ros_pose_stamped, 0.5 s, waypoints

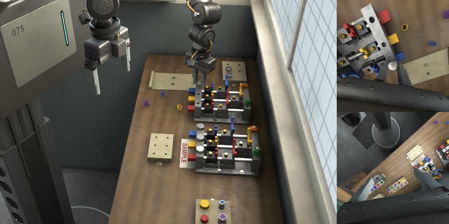R 311 42 406, 0 0 -100, 0 100 0, 110. L 297 557 83, 0 1 -100, -99 14 0, 25. Base. Camera 875 -576 964, -42 65 -63, 84 54 0
right_pose: {position: {x: 0.3114, y: 0.0423, z: 0.4058}, orientation: {x: -0.001, y: 1.000, z: 0.001, w: 0.002}}
right_gripper: {position: 0.1100}
left_pose: {position: {x: 0.2966, y: 0.5574, z: 0.0831}, orientation: {x: -0.654, y: 0.756, z: 0.003, w: 0.001}}
left_gripper: {position: 0.0247}
base: {forward: 0.0000, left: 0.0000, turn_left: 0.000}

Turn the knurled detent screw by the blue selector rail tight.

right_pose: {position: {x: 0.3121, y: 0.0423, z: 0.4061}, orientation: {x: -0.001, y: 1.000, z: -0.002, w: 0.001}}
left_pose: {position: {x: 0.2977, y: 0.5572, z: 0.0837}, orientation: {x: -0.802, y: 0.598, z: 0.003, w: 0.001}}
left_gripper: {position: 0.0397}
